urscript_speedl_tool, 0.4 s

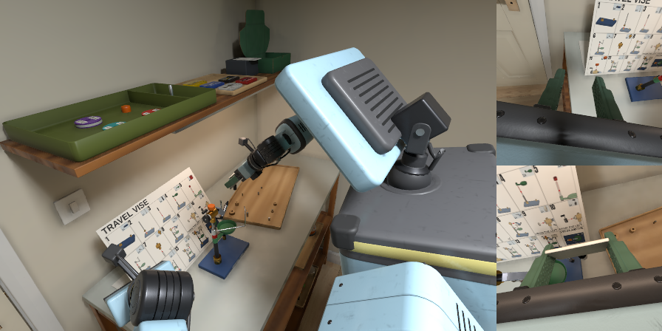R -71 513 840, -63 71 32, 45 0 89, 69. L -249 464 355, -56 62 55, 70 0 71, 40. Base. Camera 782, -2 48 88, 100 4 0

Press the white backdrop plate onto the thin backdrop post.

speedl(in_tool([-0.045, -0.139, -0.044, -0.06, 0.00, 0.06]), a=5) # right
rq_move(118) # right
speedl(in_tool([0.000, 0.000, 0.000, 0.00, 0.00, 0.00]), a=5) # left
rq_move(162) # left
set_base([0.000, 0.000, 0.000])
